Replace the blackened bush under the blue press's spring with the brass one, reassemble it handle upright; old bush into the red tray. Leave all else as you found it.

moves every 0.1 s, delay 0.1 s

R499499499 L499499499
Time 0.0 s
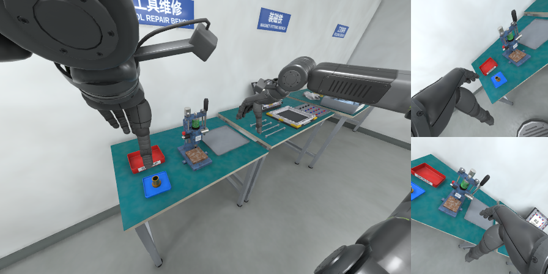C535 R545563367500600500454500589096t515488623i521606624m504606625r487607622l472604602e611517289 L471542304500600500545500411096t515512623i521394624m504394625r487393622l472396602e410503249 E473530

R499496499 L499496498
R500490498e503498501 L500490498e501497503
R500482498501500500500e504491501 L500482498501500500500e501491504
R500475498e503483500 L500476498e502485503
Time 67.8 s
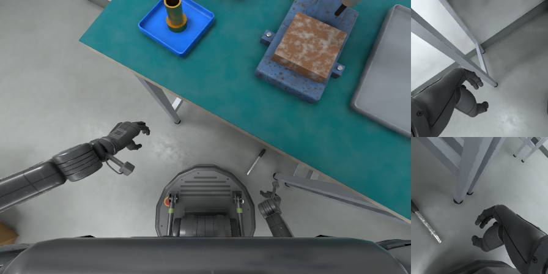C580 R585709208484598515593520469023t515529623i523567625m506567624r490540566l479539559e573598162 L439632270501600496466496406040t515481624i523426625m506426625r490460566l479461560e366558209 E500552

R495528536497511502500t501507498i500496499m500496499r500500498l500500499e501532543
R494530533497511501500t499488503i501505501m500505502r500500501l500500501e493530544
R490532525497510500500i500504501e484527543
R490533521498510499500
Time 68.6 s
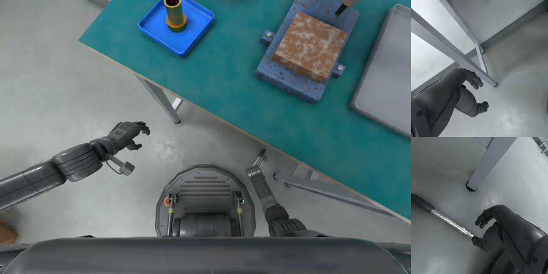C580 R578734230487598512580518443027t515526624i523568625m506568626r490540566l479539559e564617196 L439631269501600496466496406040t515481624i523426625m506426625r490460566l479461560e366557209 E500552

R500500499
hold
R500501499
R500507499
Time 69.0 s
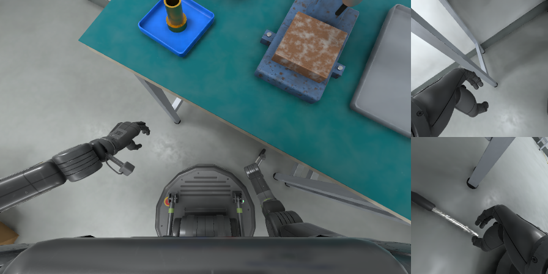C580 R578735230487598512579518442027t515526624i523568625m506568626r490540566l479539559e564617197 L439631269501600496466496406040t515481624i523426625m506426625r490460566l479461560e366557209 E500552

R500514500
R500519500
R500518500
R500514500
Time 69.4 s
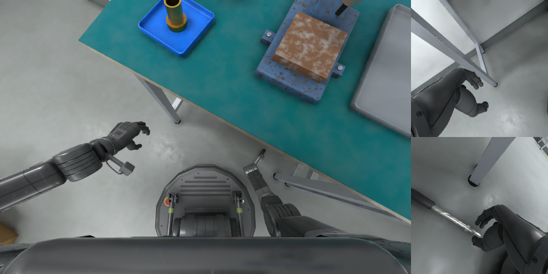C580 R578741230486598513579518442027t515526624i523568625m506568626r490540566l479539559e562619207 L439631269501600496466496406040t515481624i523426625m506426625r490460566l479461560e366557209 E500552

R500509500
R500506499
R500504499
R499503500
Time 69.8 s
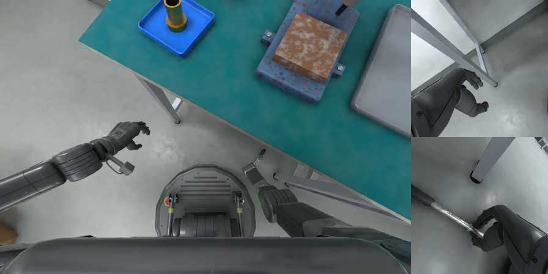C580 R579745230487598512579518442026t515526624i523566625m506566625r490540566l479539559e561619215 L439631269501600496466496406040t515481624i523426625m506426625r490460566l479461560e366558209 E500552

Ri501502501
R497502501500500501500i501503502m501504501
R497502501i501504502
Ri501505502m501505502
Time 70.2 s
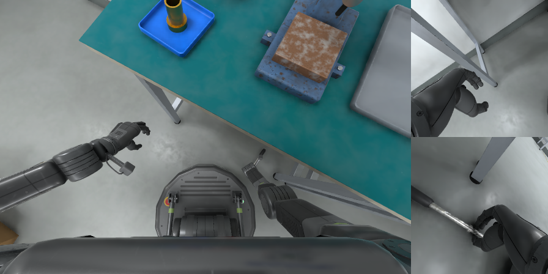C580 R579745229488599511579517441024t515526624i523564624m506565624r490540566l479539559e561619217 L439632269501600496466496406040t515481624i523426625m506426625r490460566l479461560e366558209 E500552

Ri501506502m500505502
Rt500503500i501502501m500501501
R496501501t500505500i500499501m500497501 L501498500
R496500501i500498501
R496500501t500504500i500497501m500496501
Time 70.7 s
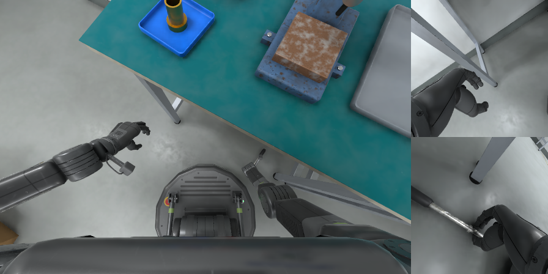C580 R579745229488599511579516441020t515529624i524564625m507565625r490540566l479539559e561619215 L439632269501600496466496406040t515481624i523426625m506426625r490460566l479461560e366558209 E500552

Rt500504500i500496500m500495500
Rt500504500i500494500m500495500
Rt500504500i500493500m500494500
Rt500504500i499493499m500495500
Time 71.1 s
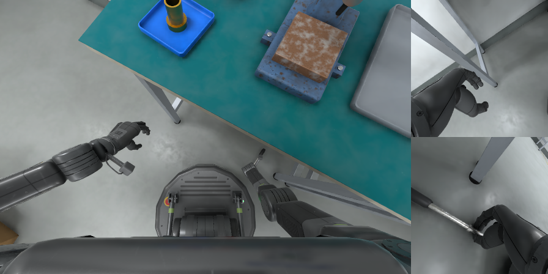C580 R579744229488599511579516441012t515533624i524563626m507559626r490540566l479539559e561619214 L439631269501600496466496406040t515481624i523426625m506426625r490460566l479461560e366558209 E500552

Rt500499500i499491499m500499500
Ri500492499
Rt500505499i500498500m499497499
R498499501t501515496i499497498m499493497r500500498l500500498
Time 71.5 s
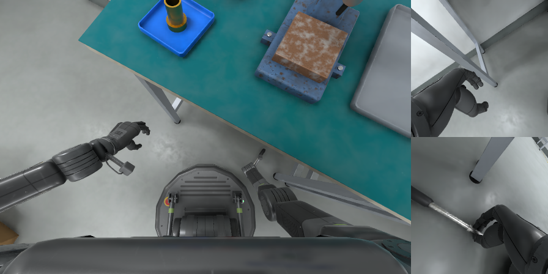C580 R578745229487598512579517441010t515532625i524555626m507557626r490540566l479539559e561619215 L439631269501600496466496406040t515481624i523426625m506426625r490460566l479461560e366557209 E500552

R499498501t502522493i498494497m499490496r500500497l501500497
R500498499t502522492i498491496m499490495
R501497499i498490496m499489495r500500497l501501497
R501497499m500488494r500500497
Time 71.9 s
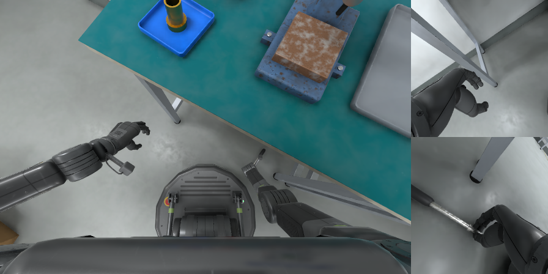C580 R578744229487598512579518442006t515536624i524556626m506556626r490540563l479539557e561619212 L439631269501600496466496406040t515481624i523426625m506426625r490460566l479461560e366557209 E500552

Rl500500498
Rr500500497l500500498
hold
Rr500501497l500501498
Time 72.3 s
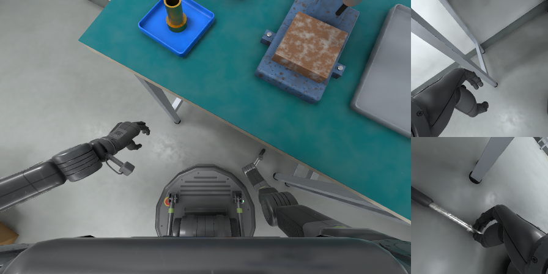C580 R578744229487598512579518442006t515535624i524556625m507556626r491540559l479540554e561619211 L439631269501600496466496406040t515481624i523426625m506426625r490460566l479461560e366557209 E500552

hold
hold
Rr499501499l500501499
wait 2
Rr500502499 B498502500
B491506500
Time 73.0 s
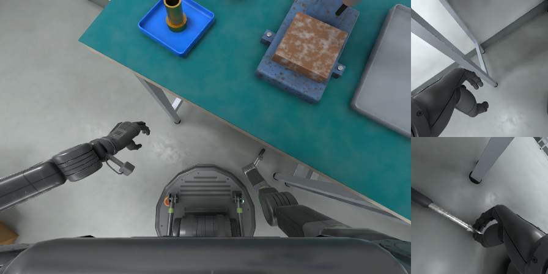C580 R578744229487598512579518442006t515535624i524556625m508556626r490542556l478542551e561619211 L439631269501600496466496406040t515481624i523426625m506426625r490460566l479461560e365557209 E500552

R499499499 B481513500
B470521500
B462527500
R500498500 B455532500
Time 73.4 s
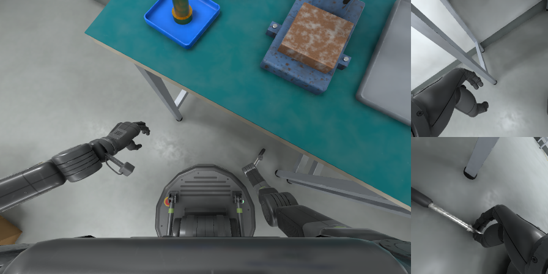C580 R577744228486598512579518442006t515535624i524556625m508556626r490543556l478542551e559619208 L439631269501600496466496406040t515481624i523426625m506426625r490460566l479461560e364557206 E500552

B449536500
B446538499
B445539499
B445539500
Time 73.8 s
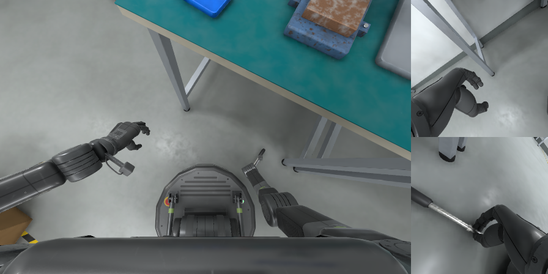C580 R578744229487598512579518442006t515535624i524556625m508556626r490543556l478542551e559619208 L439631269501600496466496406040t515481624i523426625m506426625r490460566l479461560e364557206 E500552

B449536500
B453533500
B460528499
B468522500
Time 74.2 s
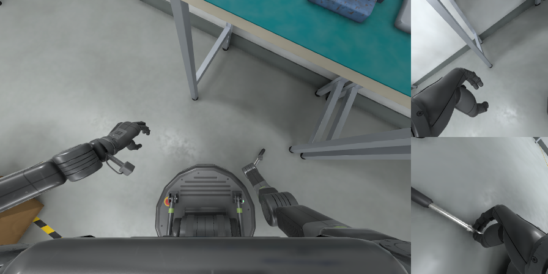C580 R578744229487598512579518442006t515535624i524556625m508556626r490543556l478542551e560619209 L439631270501600496466496406040t515481624i523426625m506426625r490460566l479461560e365558207 E500552

B478516500
B488509500
hold
hold
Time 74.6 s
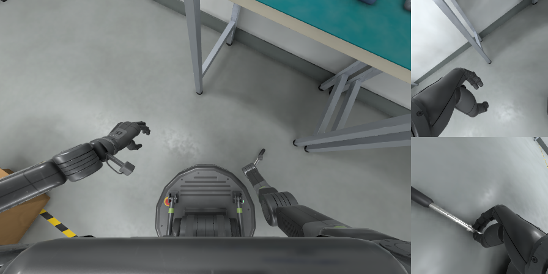C580 R578744230487598512579518442006t515535624i524556625m508556626r490543556l478542551e562619212 L439631270501600496466497406040t515481624i523426625m506426625r490460566l479461560e366558209 E500552

hold
hold
hold
hold
